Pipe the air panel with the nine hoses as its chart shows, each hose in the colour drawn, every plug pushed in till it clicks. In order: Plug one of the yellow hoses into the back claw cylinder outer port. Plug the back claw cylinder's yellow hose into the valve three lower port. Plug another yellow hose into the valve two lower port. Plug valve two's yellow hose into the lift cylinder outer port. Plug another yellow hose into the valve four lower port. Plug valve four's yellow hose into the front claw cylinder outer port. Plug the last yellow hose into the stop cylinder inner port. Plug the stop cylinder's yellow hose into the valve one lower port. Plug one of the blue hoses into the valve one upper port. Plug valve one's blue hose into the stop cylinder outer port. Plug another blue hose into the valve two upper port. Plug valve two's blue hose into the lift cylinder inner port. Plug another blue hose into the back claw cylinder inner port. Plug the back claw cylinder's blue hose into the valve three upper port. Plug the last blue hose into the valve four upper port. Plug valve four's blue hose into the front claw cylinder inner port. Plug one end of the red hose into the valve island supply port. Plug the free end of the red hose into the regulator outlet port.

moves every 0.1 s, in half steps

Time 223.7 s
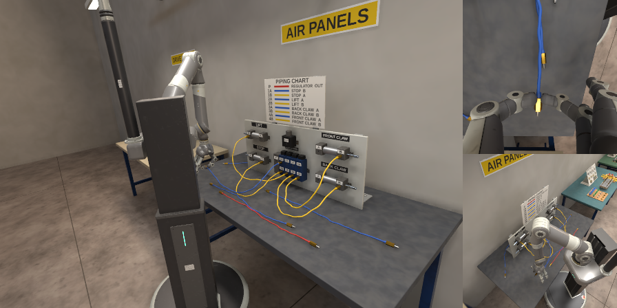C518 R446645637496600509414501449005t500483659i530596676m500512661r470594676e448478630

R563462471505536509500
R561466474504534507500
R553468476504532507500
R550468477505530509500
R550470477505528509500
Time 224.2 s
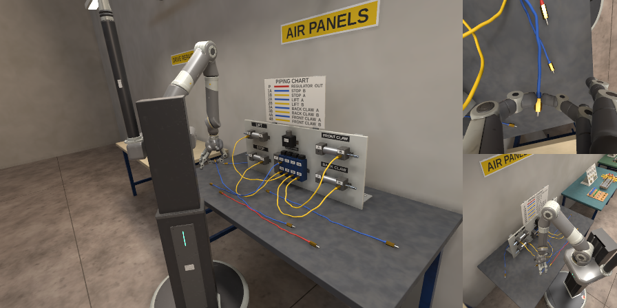C518 R461635630492599515402495480005t500483659i530596676m500512661r470594676e470469607

R550470479505528509500
R544472481503528510500
R544472481503528510500
R544472479503528510500
R550472479503530512500e530496404
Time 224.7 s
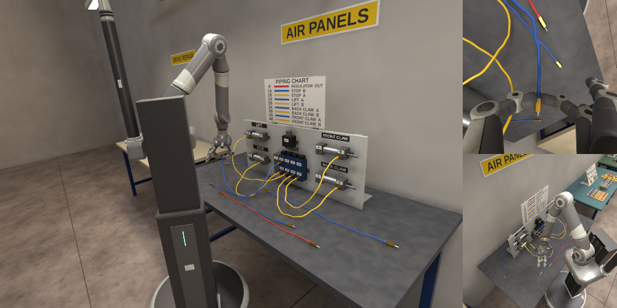C518 R474627624489597521401487507005t500483659i530596676m500511661r470594676e482466579

R557472479503532512500
R558472479503532512500
R566474477504534513500e513504415
R589474476505542517500e515512416
R608478477504548522500e519520428
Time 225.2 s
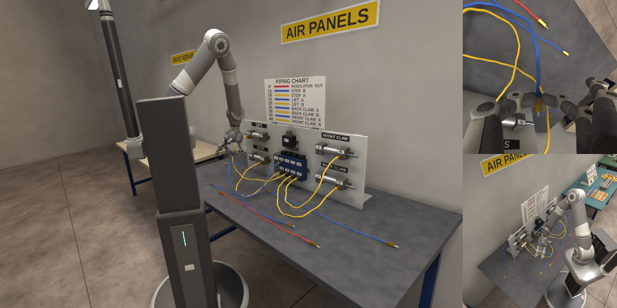C518 R493619618485595528412475539005t500483659i530596676m500511661r470594676e487466556

R617488479502546522500e520524463
R614500492502542520500e526528503
R608516513501538518500e538540524
R581534537502530514500
R531552564500520508500
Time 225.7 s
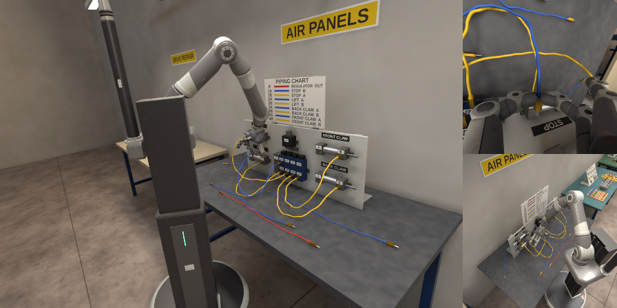C518 R522621619480590537439458568005t500483659i530596676m500511661r470594676e496477555

R485562584499510502500
R458562593
R451560589
R454554580
R460548570
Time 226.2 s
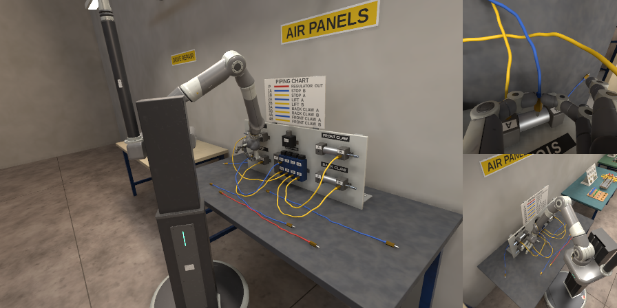C518 R514638643480590538443458571005t500483659i530596676m500511661r470594676e503490572

R467538558
R474530545
R479522535
R484516523
R493508510
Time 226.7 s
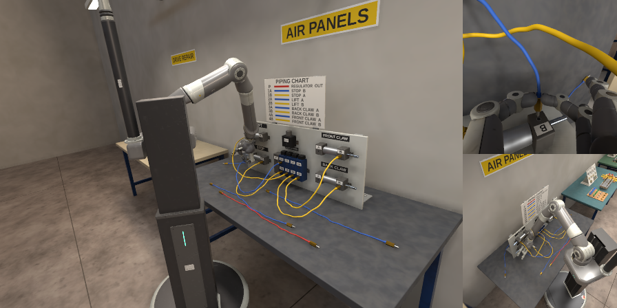C518 R508646654480591537443458571005t500483659i530596676m500511661r470594676e505497582

hold
hold
hold
hold
R501500502
R504498505
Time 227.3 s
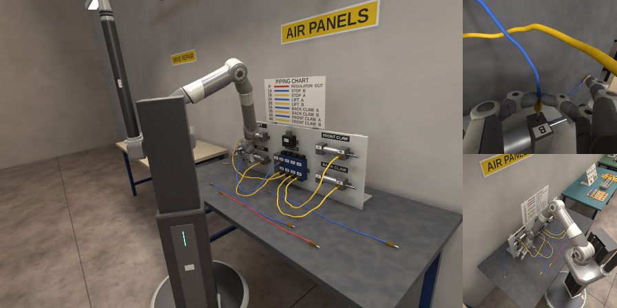C518 R508646655480590538443458571005t500483659i530596676m500511661r470594676e505498583

R506498507
R509498508
R508498506
R506500507
R506500507
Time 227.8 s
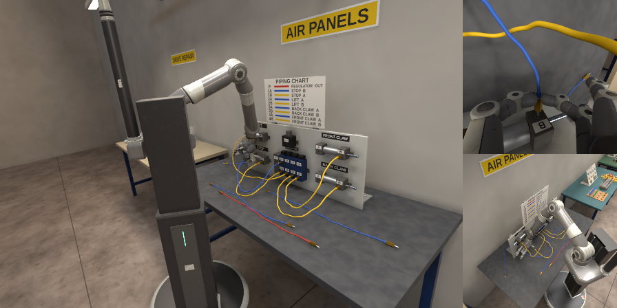C518 R510646657480590538443458571005t500483659i530596676m500511661r470594676e504498584

R507498504
R507498502
R505496503
R507494504
R510492505
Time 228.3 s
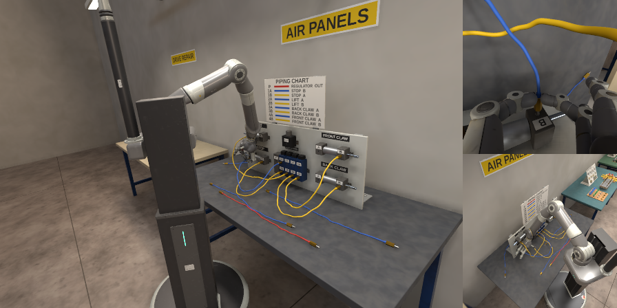C518 R511645657480591537443458571005t500483659i530596676m500511661r470594676e504498584

R510492507
R513494509
R513494509
R510496505
hold
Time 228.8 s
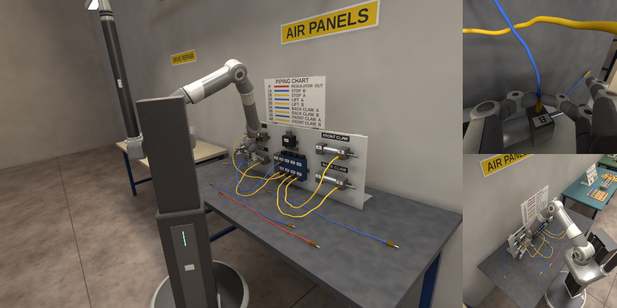C518 R512645658479591537443458571005t500483659i530596676m500511661r470594676e504499585

R508494506
hold
Rt500514491i500499500m500478485
R505496503t500505497m500492495
R502498501t500499500i500501500m500501500
R501500502t500498500i500501500m500502500
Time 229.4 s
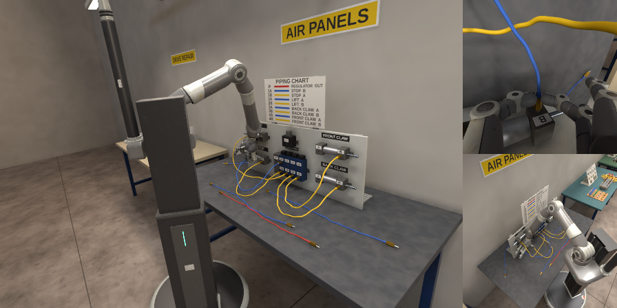C518 R512645658480591538443458571006t500482659i530596676m500512661r470594676e504499585

R496500501t500496500m500503500
R488504495501502502500t500495500m500504500
R481508491501504502500t500496499i500514492m500506499r500514493
R480508487501506502500t500498499i500517490m500504499r500520489
R480508489t500501499i500516490r500522486
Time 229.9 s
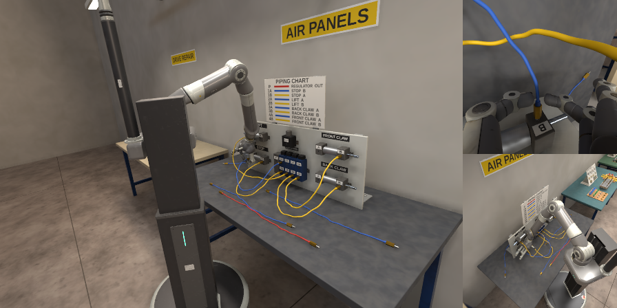C518 R508647656480590539446457572017t500478658i530609669m500518660r470609669e505499583

R488504493500502500500t500502500i500516489r500516489
Ri500513490r500511491
Rt500502500r500506495
Ri500503497r500502498
Ri500505496
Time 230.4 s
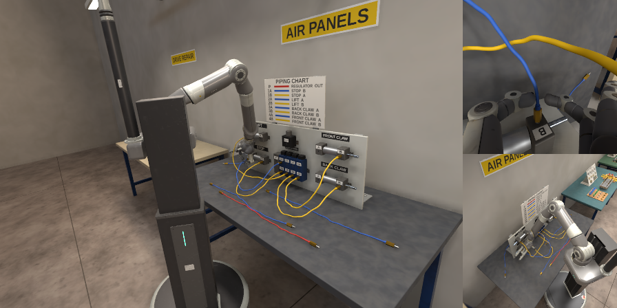C518 R507647656481590539446457573015t500480658i530621661m500518660r470620661e505499583

hold
R500500500t500504500i500503497m500496500r500504496
Rt500505500m500495500
Rm500495500
Rt500504500m500495500
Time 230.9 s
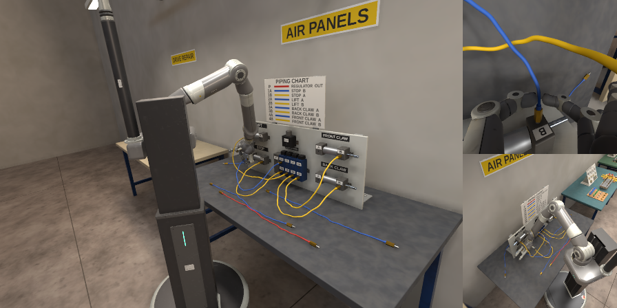C518 R507647656480590539446457573006t500484658i530624657m500513660r470620661e505499583

Rt500504500m500495500
Rt500504500m500495500
Rt500505499m500494499
Rt500500499m500497499
Rt500507495i500497502m500488493r500503497
Rt500513491i500493506m500479486r500499500
Rt500519488i500492506m500473480r500496503
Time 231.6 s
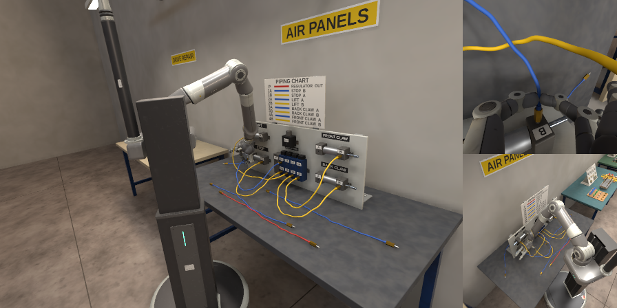C518 R507647656480590539446457573000t500486658i530621659m500508660r470618663e505499583

Rt500517489i500492506r500494504
R502500501i500492506r500496503
R505500503t500516490i500492505m500476483r500498502
R508500506i500492505
R510498507i500492505r500500499
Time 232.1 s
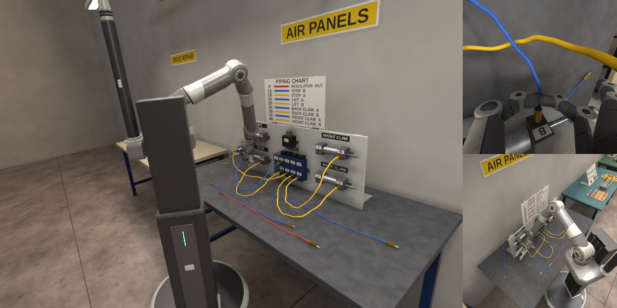C518 R508647656480590539446457572000t500489657i530609668m500507659r470609670e505499583

R514496506i500492505m500475483r500499500
R517496508i500492504r500496502
R517498510i500492504r500492504e496500514
R520498511i500493504r500492504e494498514
R522496512r500493504e496500509
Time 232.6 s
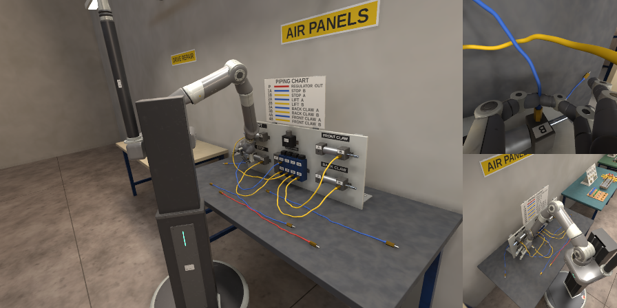C518 R509647657480590538446457573000t500489657i530597675m500507659r470601673e505499585

R523496514r500494503e498500507
R520496513r500495502e500502506
R518496511r500497501
Rr500498500
hold
hold
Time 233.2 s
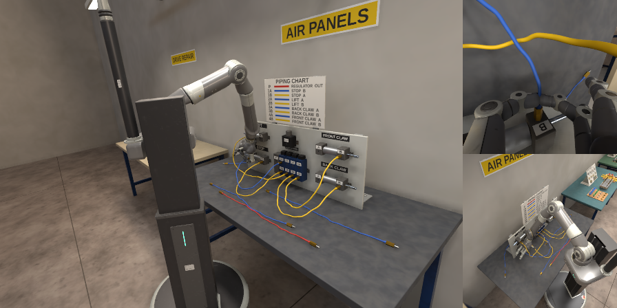C518 R510647657480590539447457573000t500489657i530595677m500507659r470594676e505499585

R513496509t500514491i500503498m500478485r500504499
R508498506t500503496i500514492m500492493r500512494
R503498503t500491501i500517491m500509500r500522488
R500498500t500487501i500521487m500516501r500521486
R508492491t500487501i500517488m500516501r500516489
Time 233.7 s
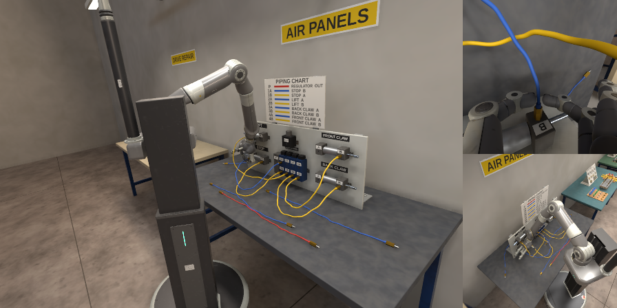C518 R510646657481590539446457573014t500480658i530615665m500517659r470616664e505499584

R513484480i500511491m500510501r500511491
R519476465t500497500i500507494m500503501
R525470457
R532460447t500501500i500503497m500499500
R539452434
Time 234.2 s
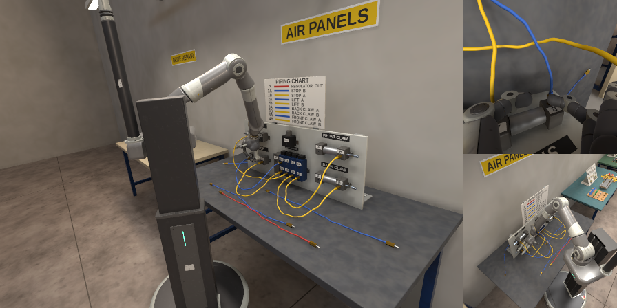C518 R517638646481590539446457572025t500475658i530624658m500523660r470625657e504492575

R546444420
R549438411i500503497
R552436408
R550436408
R533434407499494498500e465452452
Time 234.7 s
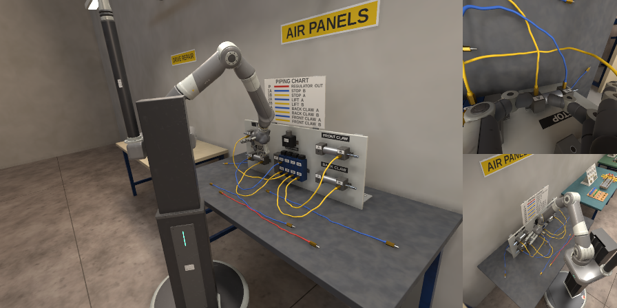C518 R530620620481590539445458572024t500475658i530622659m500523660r470625657e498480557

R507434415499488496500e453440474
R453452451499478490500e447438490
R404474490500470485500
R380488518499464484500
R379496529497462484500
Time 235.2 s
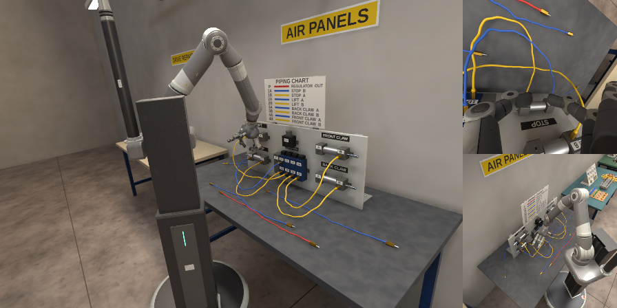C518 R510611614483593534424466555024t500475658i530622659m500523660r470625657e485465553

R380500539497458484500
R385498550499454482500
R396498565499450482500
R406498577499448482500
R415500589499446482500e471490586
